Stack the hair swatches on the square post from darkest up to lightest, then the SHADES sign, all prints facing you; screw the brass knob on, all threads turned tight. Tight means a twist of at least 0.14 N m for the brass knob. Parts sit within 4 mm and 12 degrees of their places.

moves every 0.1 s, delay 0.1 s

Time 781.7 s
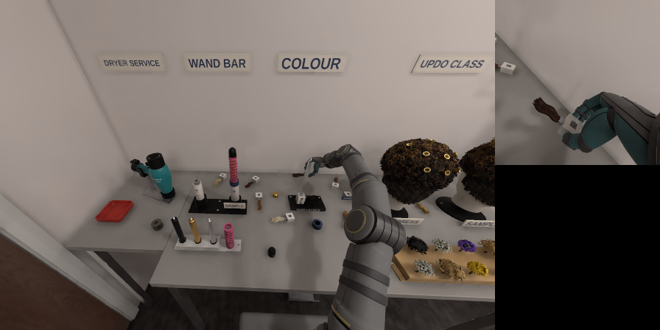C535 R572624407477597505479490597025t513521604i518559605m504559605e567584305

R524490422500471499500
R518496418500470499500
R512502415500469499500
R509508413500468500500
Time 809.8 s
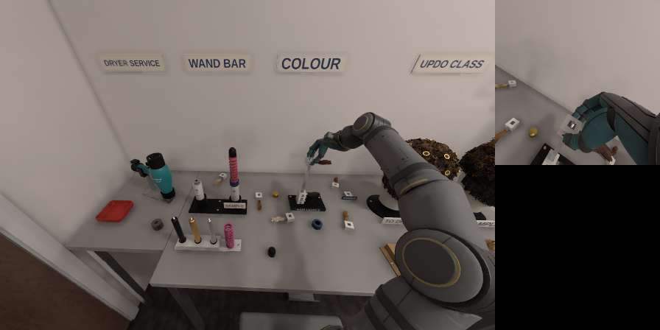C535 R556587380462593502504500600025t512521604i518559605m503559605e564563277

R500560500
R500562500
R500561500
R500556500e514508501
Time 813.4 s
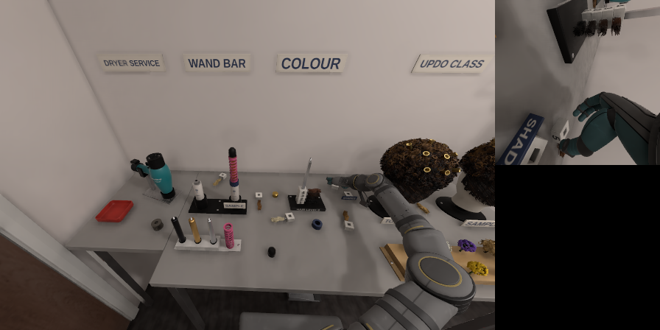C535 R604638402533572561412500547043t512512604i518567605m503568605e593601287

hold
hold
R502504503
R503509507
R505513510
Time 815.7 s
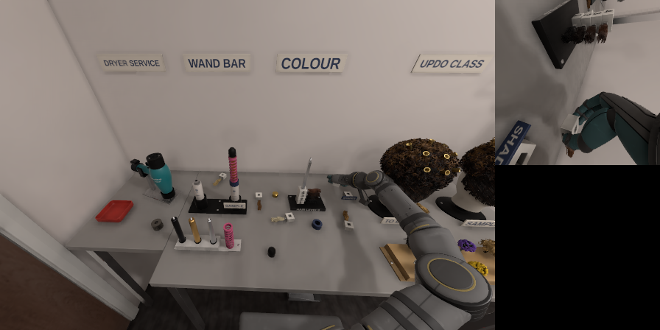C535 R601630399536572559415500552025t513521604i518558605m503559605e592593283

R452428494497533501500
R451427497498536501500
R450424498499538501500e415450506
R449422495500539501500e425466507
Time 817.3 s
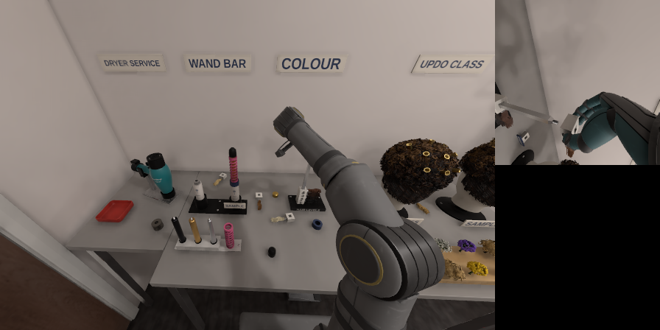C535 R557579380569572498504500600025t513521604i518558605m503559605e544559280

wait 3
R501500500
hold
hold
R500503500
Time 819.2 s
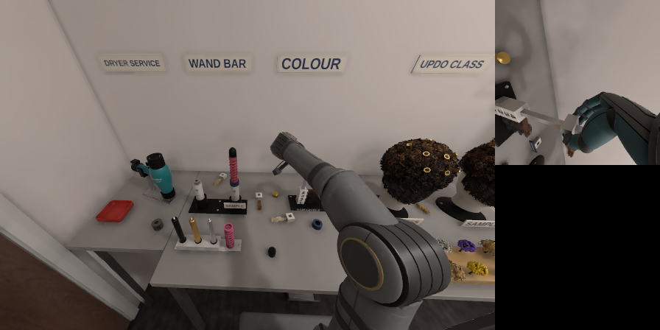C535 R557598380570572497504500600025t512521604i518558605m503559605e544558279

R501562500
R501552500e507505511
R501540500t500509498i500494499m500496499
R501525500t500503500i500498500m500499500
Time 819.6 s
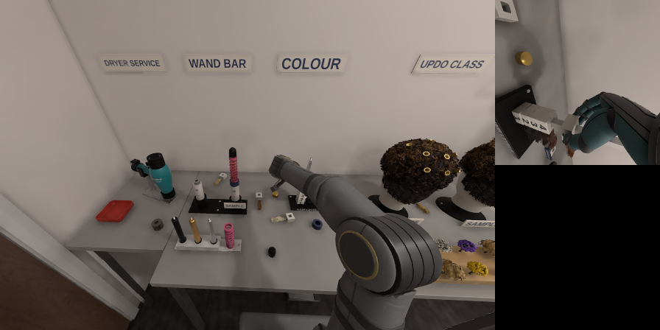C535 R557616380570572497504500600025t512521604i518558605m503559605e545559281

R501514500t500499500i500501500m500501500
Rt500499500i500501500
Rt500498500i500502500m500502500
Rt500498500i500502500m500503500
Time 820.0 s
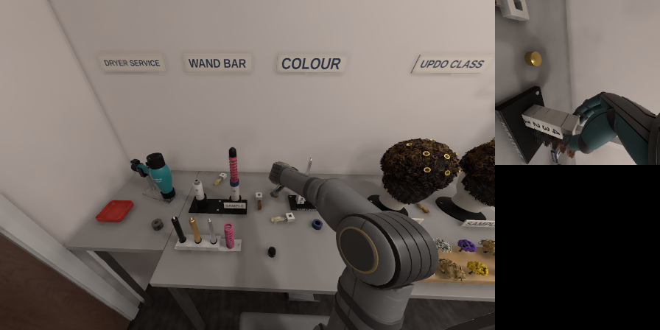C535 R557621380570572497504500600029t512519604i518560605m503560605e546560283

Rt500494500i500505500m500506500
Ri500505500
Rt501496500
R500499500t501500500i500501500m500499500
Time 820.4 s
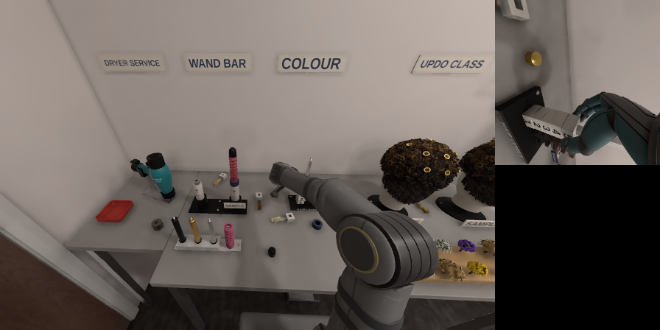C535 R557621380569572497504500600039t512514604i518565605m503566605e546560283

R495495500t501498500i500502500m500501500
R487489500
R478481501
R470475503500499501500
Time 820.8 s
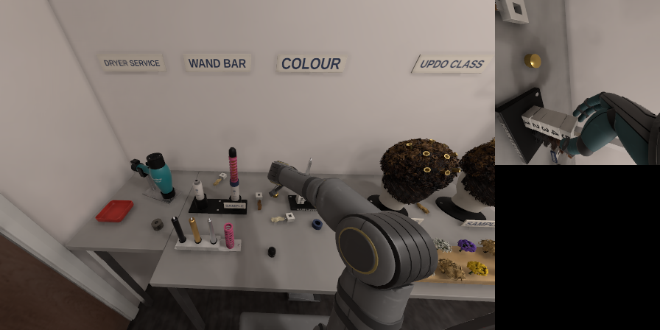C535 R555619380569572497504500600042t513512604i518567605m503566605e546560283

R460477510499490506500
R450482519497478513500
R446491524494465520500
R449499525491455524500e522504505
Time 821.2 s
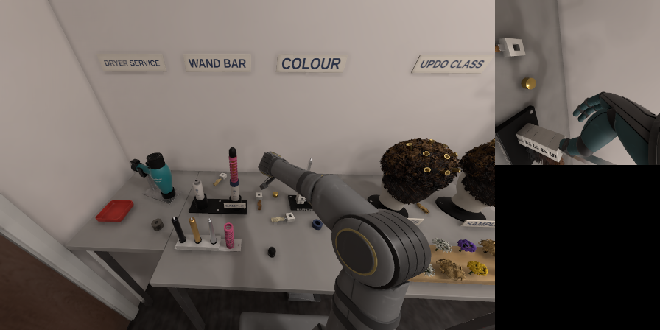C535 R543613383564577504493501600042t513512604i518567605m503567605e544560283

R455505520489448525500e538511511
R461508514488444525500e554522522
R465508508486443523500e562537534
R468508504484442522500e558552547
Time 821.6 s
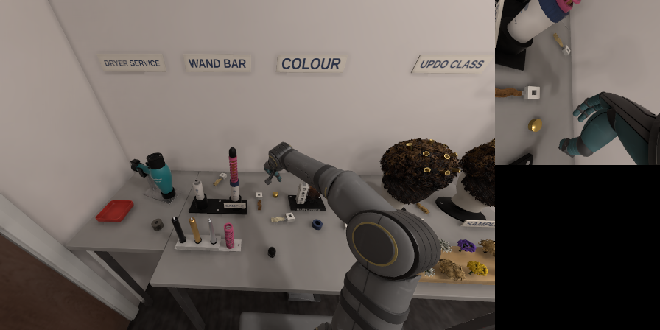C535 R529616389541589517450506586043t513512604i518567605m503567605e552563286

R470511501481441519500e539564559
R472517500479441516500e511572567
R477530499479447513500
R482544499481455509500
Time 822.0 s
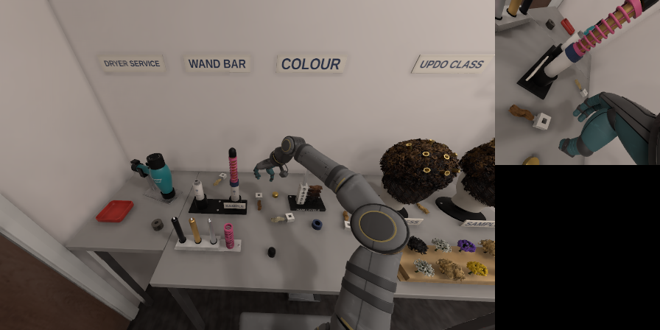C535 R514618390509599514406504534043t513512604i518567605m503567605e563578302

R489549499486469506500
R494545499492482503500
R498533499
R500520499499497500500
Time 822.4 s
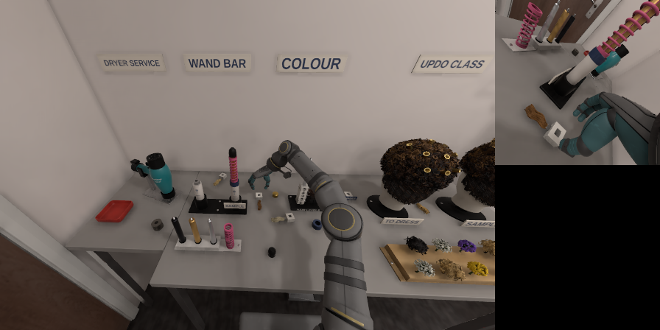C535 R513633389500600500400500502043t513512604i518567605m503567605e559596316

hold
hold
hold
hold
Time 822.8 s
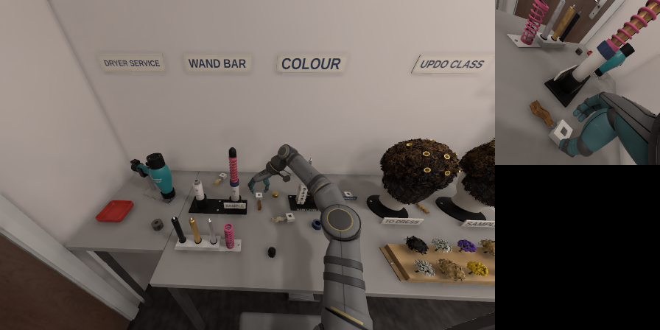C535 R513637389500600500400500500043t513512604i518567605m503567605e560598317

R501506500
R501512500
R501517500
R501519500t500503500i500497500m500497500
R500516500t500509500i500492500m500491500
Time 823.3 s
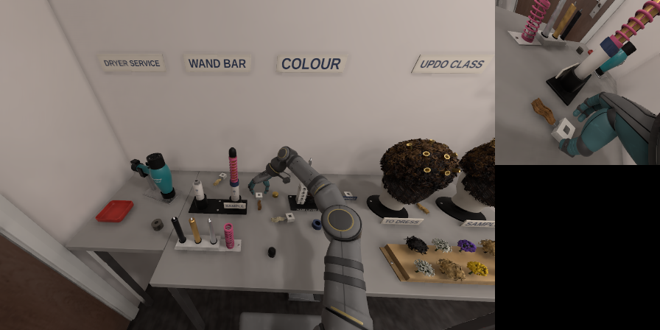C535 R513639389500600500400500500043t513512604i518567605m503567605e560599317

R500512500t500512500i500488500m500488500
Rt500504500i500496500m500497500
Rt500505499i500497499m500499499
Rt501509498i500496499m500499499
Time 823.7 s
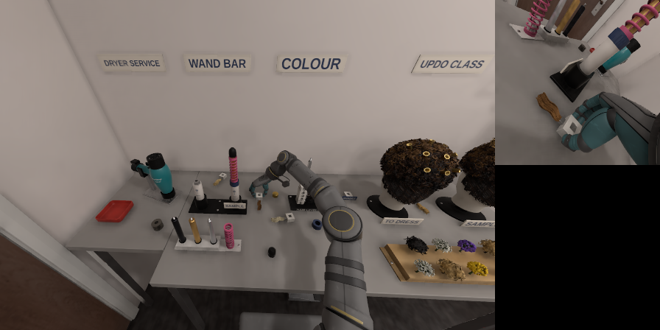C535 R513644389500600500400500500027t513519605i518559606m503558606e561600317

Rt501513497i499492498m500496498
hold
Rt501512497i499491498m501495499
Ri500491498
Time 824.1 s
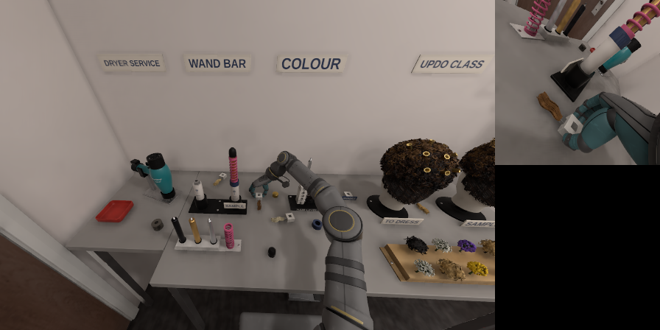C535 R513644389500600500400500500026t513521604i517559605m503559605e562600317

hold
R501498500
R501488500
R501476500
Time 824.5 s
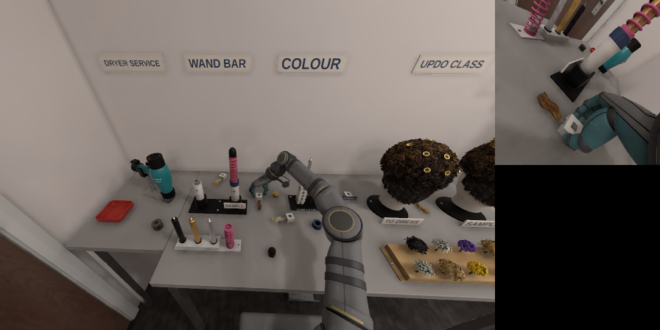C535 R513644389500600500400500500025t513521604i518558605m504559605e562600317

R499462499501504500500
R498455498501511499500
R500456497502526497500
R504463496503541496500e521454464
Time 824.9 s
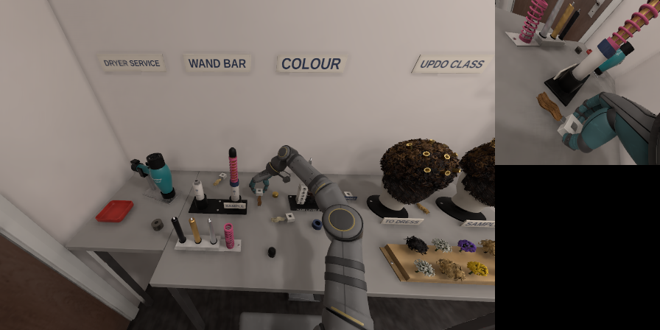C535 R513635389500600501400500504025t513521604i518558605m504559605e561596316

R511476495503553496500
R515488494503560497500
R517498492503563498500
R516504491503564497500
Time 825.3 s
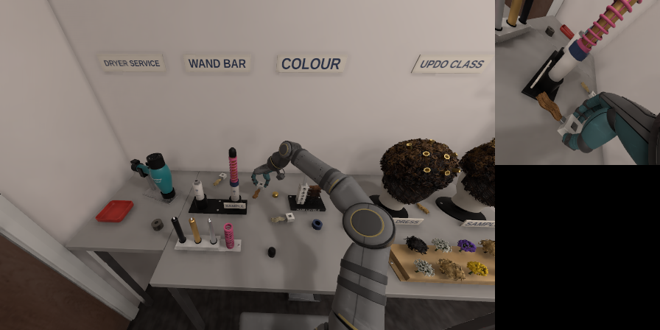C535 R512625388506600502412504548025t513521604i518558605m504559605e563580305

R514509488502564497500
R511510485502564497500
R508510480502564498500
R505508476502565498500
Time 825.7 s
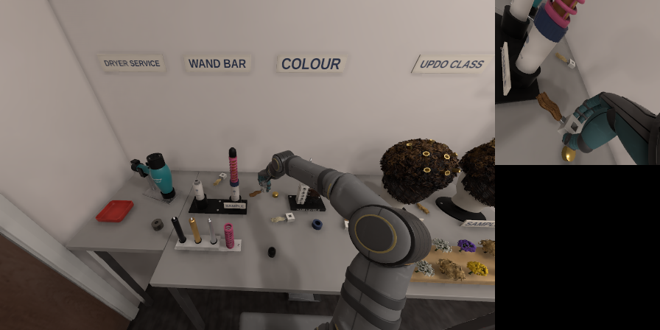C535 R519629384511599498461506592025t513521604i518558605m504559605e555566291

R502507469503565498500
R499505462503566498500
R496504455504566499500e479497494
R494503448504566499500
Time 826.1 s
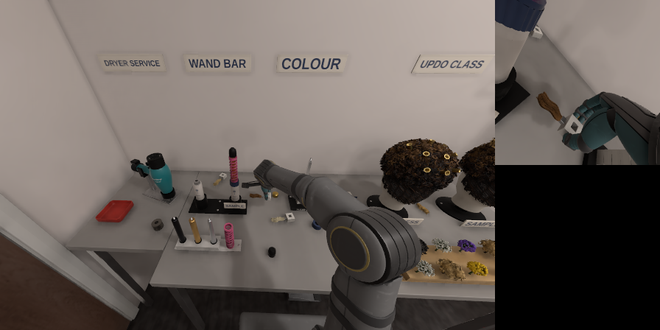C535 R520632376509599492526505596025t513521604i518558605m504559605e542561284

R489502442506565501500
R485504437507563501500
R483513439507555502500
R484523445507545502500
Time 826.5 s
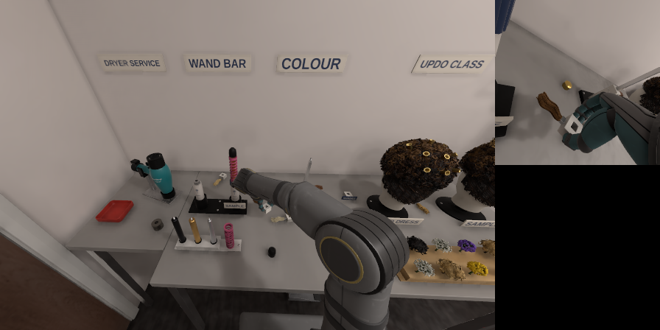C535 R517632360503600494581501559025t513521604i518558605m504559605e537560282

R488531461505530502500
R493532477t501509498i500494499m500496499
R497525490t500503500i500498500m500499500
R499516497t500499500i500501500m500501500
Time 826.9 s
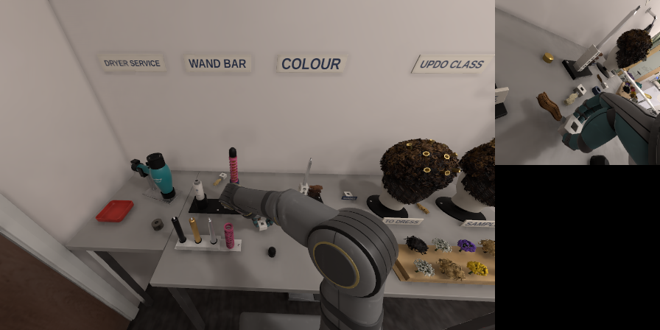C535 R513640346500600500597500524025t513520604i518558605m504559605e534560283

Rt500499500i500501500m500501500
Rt500498500i500502500m500502500
R501501500t500498500i500502500m500503500
Rt500494500i500506500m500506500
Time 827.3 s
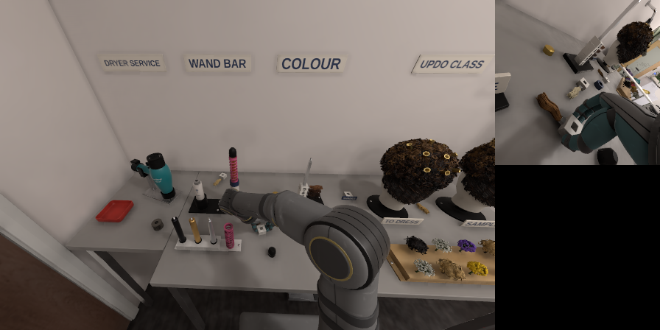C535 R513644346500600500598500522029t513518604i518560605m504560605e534561285

Rt500494500i500506500m500506500
hold
hold
R501492500
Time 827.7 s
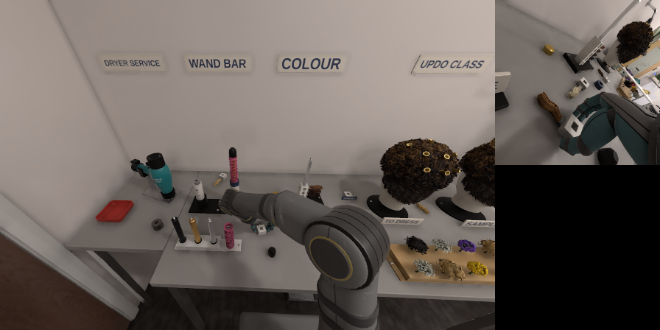C535 R513644345500600500598500522041t513513604i518566605m504566606e534561285

R501481500t500499500
R498468507499495500500
R495459518497487500500
R492463533494473500500
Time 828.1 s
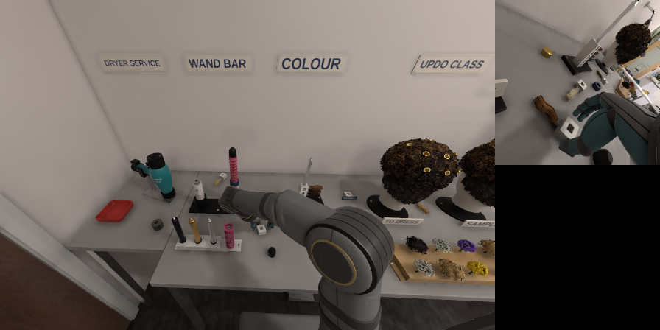C535 R513640346500600500597500523042t512512604i518567605m504567606e534560283

R491475548493457500500
R493489555493444501500
R497497557495437502500
R499499552497434504500e519500502
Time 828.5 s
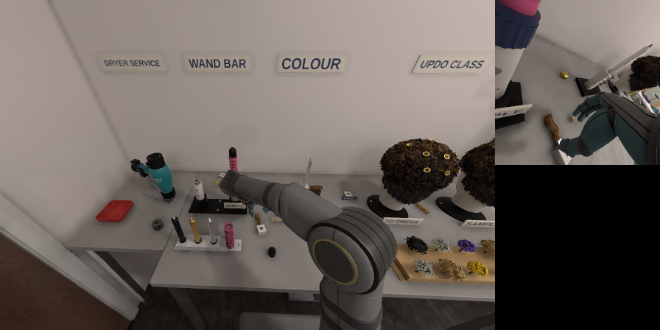C535 R510631357500600493583504555042t512512604i518567605m504567606e535560284

R501500546499433507500
R503498536500432509500
R504497526500432511500
R505493514501433513500e547508506
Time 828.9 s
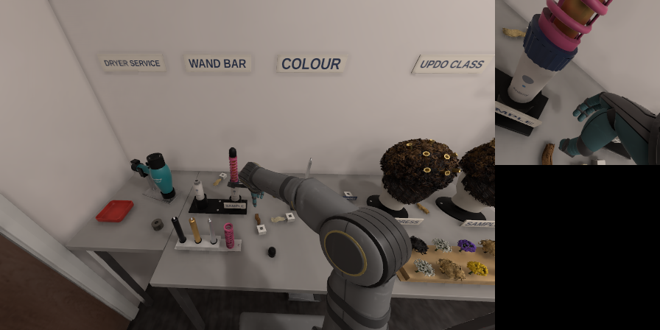C535 R510632371500599488530511595042t512512604i518567605m504567606e541561285

R506490504500434514500e560517512
R507485493499434516500
R507482483498434516500
R506481475496434516500
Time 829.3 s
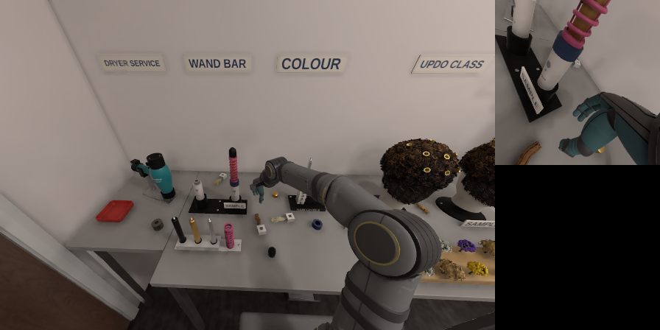C535 R511630373497599485461513591042t512512604i518567605m504567606e556564288

R505483469494434515500
R502489465491433514500
R499496463488433512500
R498509461487438509500
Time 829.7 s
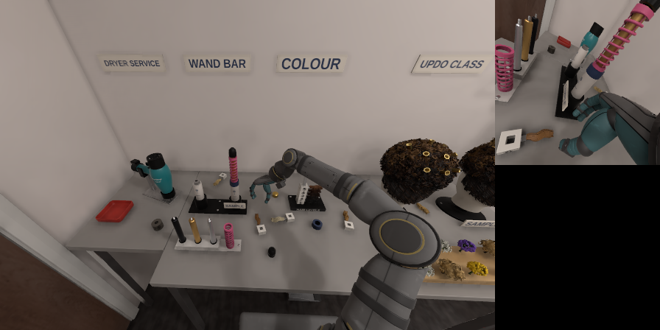C535 R509624365496597477411507546043t512512604i518567605m504567606e568575296

R499524460488445506500
R500533464490460504500e499529522
R501535472e505521511
R502528482e508514504
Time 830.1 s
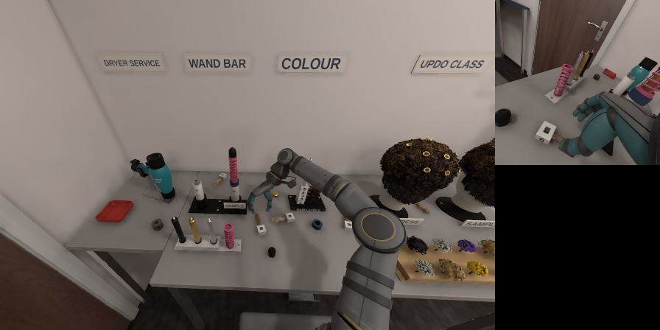C535 R512630353505594466401501488043t512512604i518567605m504567606e571588306

R502518490499496500500
hold
hold
hold
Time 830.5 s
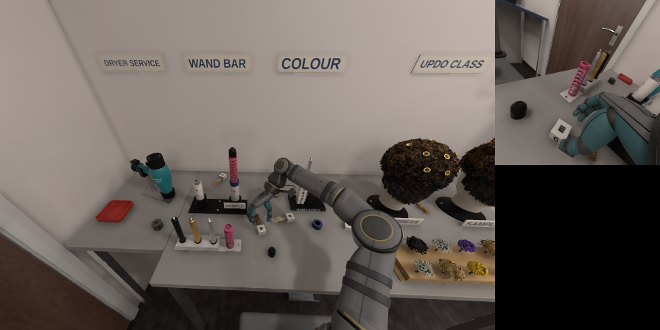C535 R509635349508593464402500478043t512512604i518567605m504567606e570589307

hold
R500506498
R500512496
R500517494
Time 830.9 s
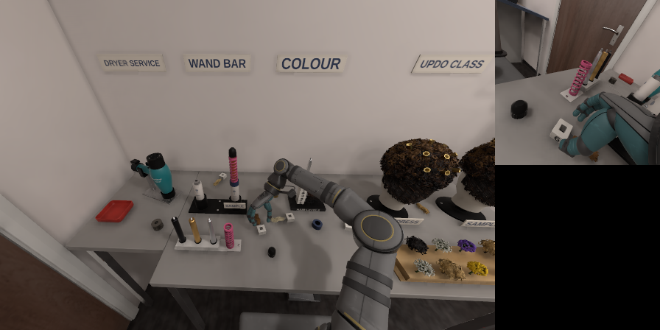C535 R512637349508593464402500478043t512512604i518567605m504567606e573591307

R500517493t500503500i500497500m500497500
R501514494t500509500i500491500m500491500
R501510496t500512500i500488500m500488500
R501506498t500506500i500494500m500494500
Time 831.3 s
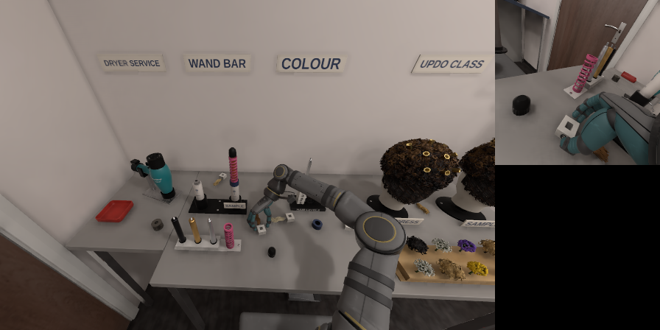C535 R512643347508593464402500478033t513516604i518562606m504562606e574592306

Rt500504499i500497499m500499499
Rt501509497i499495498m500499498
Rt501514497i499493498m500497498
Rt501513497m500496499
Ri500492498
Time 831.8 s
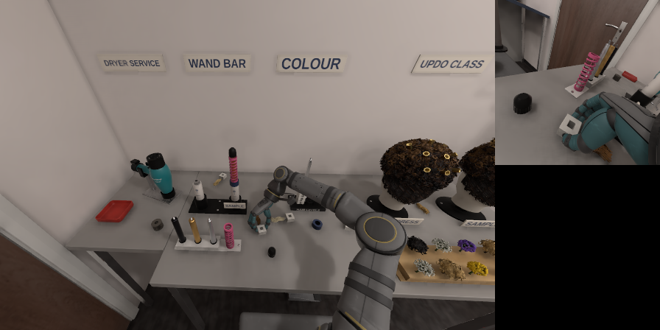C535 R512644346508593464402500478026t513520604i518558605m504559605e575592306

R500500500m500495499
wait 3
R501487500
R502472500500501500500
R507451502500507500500
R514435504499514500500
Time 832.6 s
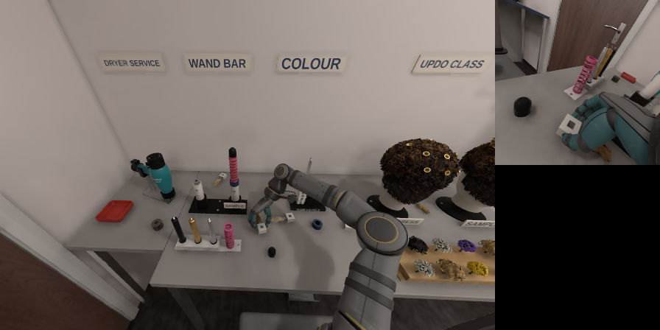C535 R513640346508593464402500479025t513520604i518558605m504559605e575591306

R524426509499526499500
R534423513499536499500e509469462
R542423516499544499500e510469457
R547425518498548500500
